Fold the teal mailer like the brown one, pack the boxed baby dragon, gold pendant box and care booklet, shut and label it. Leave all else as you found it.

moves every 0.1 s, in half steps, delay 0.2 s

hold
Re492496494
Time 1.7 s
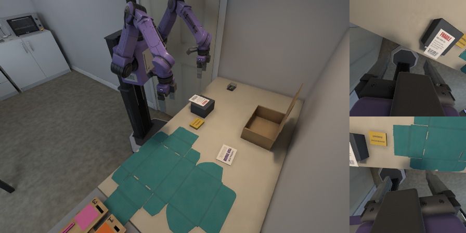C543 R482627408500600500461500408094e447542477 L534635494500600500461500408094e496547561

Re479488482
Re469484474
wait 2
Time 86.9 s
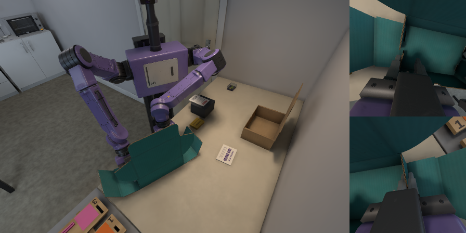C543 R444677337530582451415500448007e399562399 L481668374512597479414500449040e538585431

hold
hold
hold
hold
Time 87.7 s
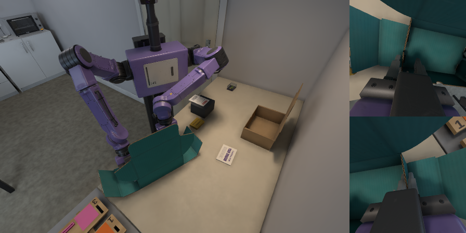C543 R444677337530582451415500448007e399562399 L483665376512597479414499449040e541583433

L579442522496502519489e616480555
L608472530494502528500e647502572
L621490535493502530490e656520586
L624498536493502530500e651534600
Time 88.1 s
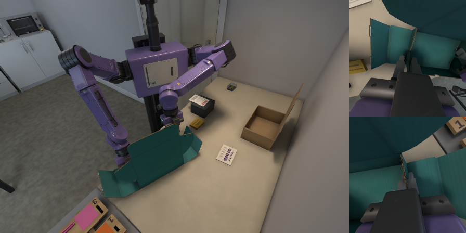C543 R444677337530582451415500448007e399562399 L493654379503597477414491450020e556579440

L622502537493502530490e639546611
L615516532493502532500e621558613
L601532525493502532500e599568606
L560566508494502528500e560572562
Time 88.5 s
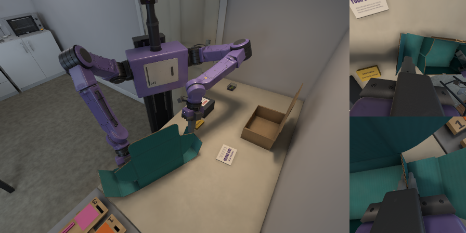C543 R444677337530582451415500447007e399562399 L513654385486595472416473452000e580585457

L516596490495502522500e524570515
L480618476496502517500e499570478
L464620471497502515500e487568464
L470588478e487550470
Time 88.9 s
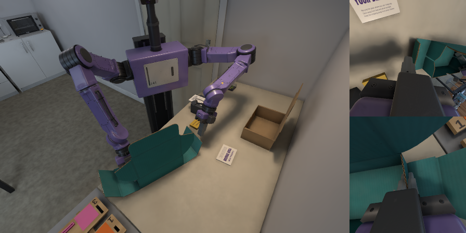C543 R444677337530582451415500447007e399562399 L519667385472591470420460454000e587597464

L483550488497500507500e492530485
L492518494e497508495
Le500500500
L498500499500500500500
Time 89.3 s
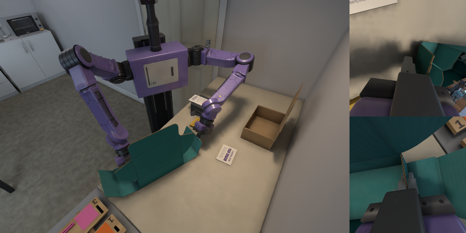C543 R444677337530582451415500448007e399562400 L516678382467589469422456455000e586603460

hold
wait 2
L485502489
L473500480500500500512
L473484473489494498500
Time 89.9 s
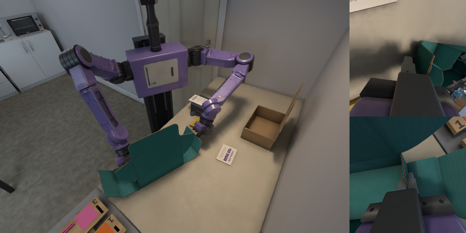C543 R444677337530582451415500448007e399562400 L516678382467589469422456455000e585603460

L485466473478488495521e497484497
L489454472470484493500
L486452468465482490516
L482454465463480490500
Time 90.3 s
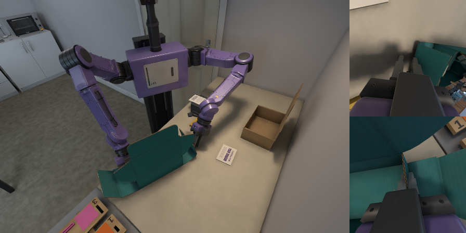C543 R444677337530582451415500448007e399562400 L513676379469588464423455455028e584601458

L473458463463480490507
L462462462467480491500
L454466462472484494500
L449468465481488496500
